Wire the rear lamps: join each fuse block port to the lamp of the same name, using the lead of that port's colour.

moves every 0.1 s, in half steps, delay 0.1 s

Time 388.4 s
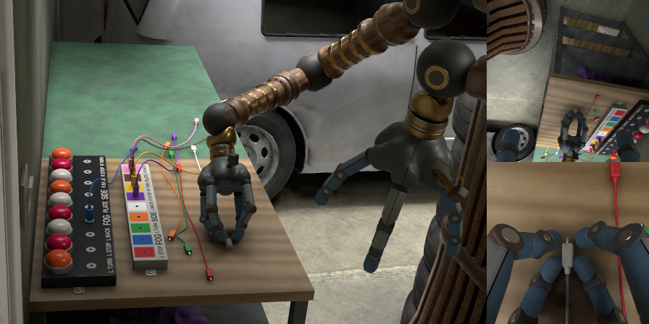C525 R512716617515571431420550534023t500479679i524500679m500522679r478500679e565656747 L571643512491598519465515407195t500610679i610500679m500390679r390500679e670571451

R502504501t500506500i494500500m499500500
Rt500506500i494500500
Rt500506499i494500499m498502499
R502502501t500506500i494500500
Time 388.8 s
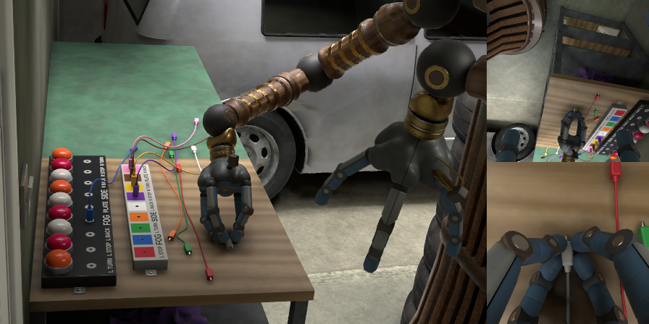C525 R512717617515571431420550534013t500487679i516500679m502520679r480498678e565656747 L571643512491598519465515407195t500610679i610500679m500390679r390500679e670571451

Rt500505500i494500500
Rt500505500i494500500
Ri493500499
R502500501500500502500t500493500i503499499m498496501r504502501
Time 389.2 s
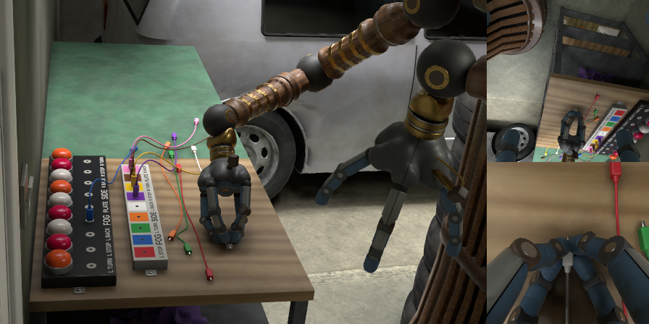C525 R512717617515571431420550534009t500491680i513501681m502520678r480498678e565656747 L571643512491598519465515407195t500610679i610500679m500390679r390500679e670571451

R501492504509500504500t500491499i505499498m497497501
R500480508519500504500r504503500
R495460514528500506500m497497499
R486446520533500509500m497496498r504504498
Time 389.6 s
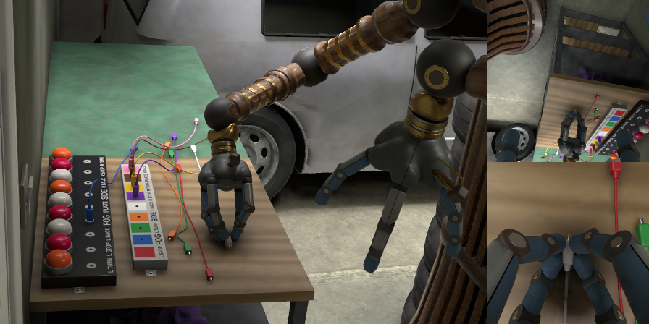C525 R511713619513580441419543540017t500483679i517500679m502520680r481498680e558650748 L571643512491598519465515407195t500610679i610500679m500390679r390500679e670571451

R469440524535500508500e413416490
R452442524537500508500m496495498e404410476
R439450521537500508500m496495498r505504498e407414463
R432458518535500508500m496495497r505504497e413418453
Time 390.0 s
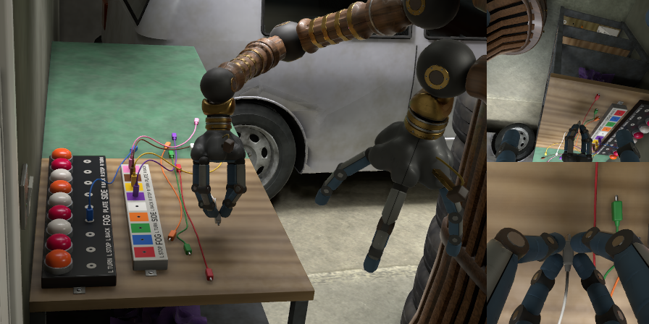C525 R501702625507593465417525550017t500482679i517500679m501520680r481499680e539631744 L571643512491598519465515407195t500610679i610500679m500390679r390500679e670571451

R430462519535500508500m495494497
R428466517537500508500m495494496r506505497
R426468518537500508500r506505497
R426472516535500510500m495494496e437430425
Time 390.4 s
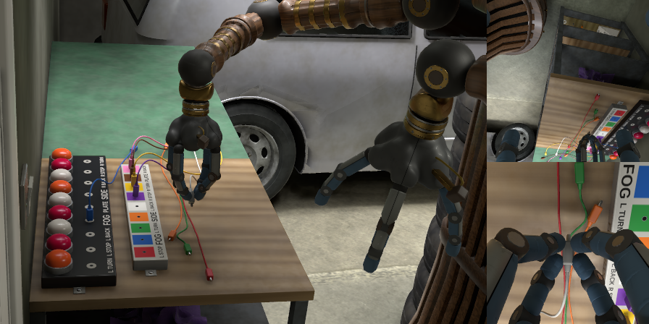C525 R484694629503600491416507554017t500482679i517500679m501519679r481499680e523616731 L571643512491598519465515407195t500610679i610500679m500390679r390500679e670571451

R424478516535500510500e444436423
R424484518537500510500m494493496r507505496e452446419
R424492518537500508500e456456410
R428506515537500508500r507506496
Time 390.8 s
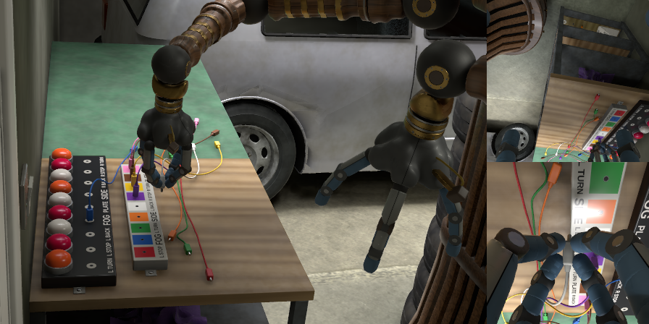C525 R469691633497599515416490553017t500482679i517500679m501519679r481499679e514605719 L571643511491598519465515407195t500610679i610500679m500390679r390500679e670571451

R443534512535500510500m494492497
R463558509535500510500
R485564506535500510500r508506496
R499554502533498509500m493492496e491524410
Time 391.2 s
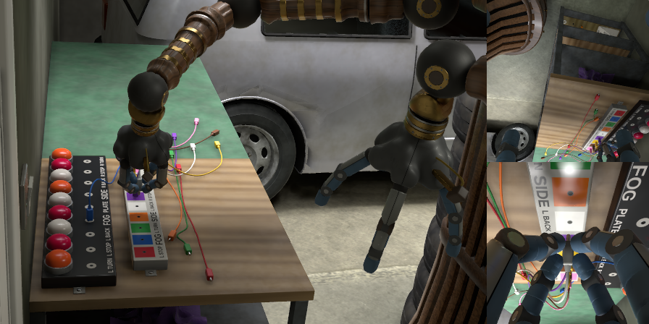C525 R457700635492590543418469548017t500482679i517500679m501519680r481499679e507605694 L571643511491598519465515407195t500610679i610500679m500390679r390500679e670571451

R502538501527498508500r508507496e495516427
R505524503518500506500
R505512503m493491496r509507496
Rm492491495r509507495
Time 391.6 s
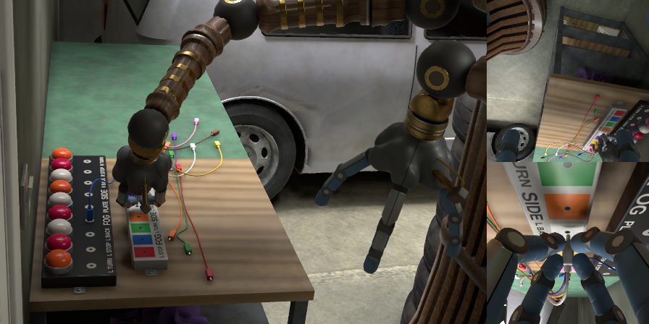C525 R457706636489582556419460543017t500482679i517500679m501519680r481499679e506607684 L571643511491598519465515407195t500610679i610500679m500390679r390500679e670570451

hold
Rr510507495
Rm492490495
R503500503r510508495
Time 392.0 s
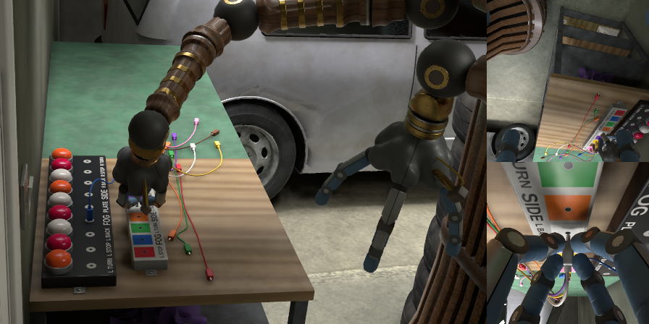C525 R457706636489582556419460543017t500482679i517500679m501519679r481499679e506607684 L571643512491598519465515407195t500610679i610500679m500390679r390500679e670570451

R502502510502500500500
R501504514m492490494r511508495
R501504512r511508494
R500504508
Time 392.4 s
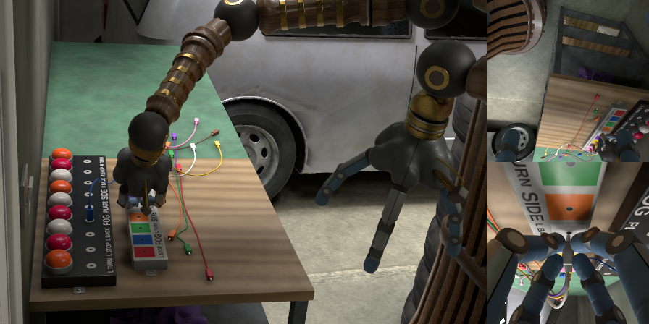C525 R457707638489582556419460542017t500482679i517500679m501519679r481499679e507608685 L571643511491598519465515407195t500610679i610500679m500390679r390500679e670571451

R499506506m491489494r512508494
R501506506
R501504504r512509494
R502504501496498501500
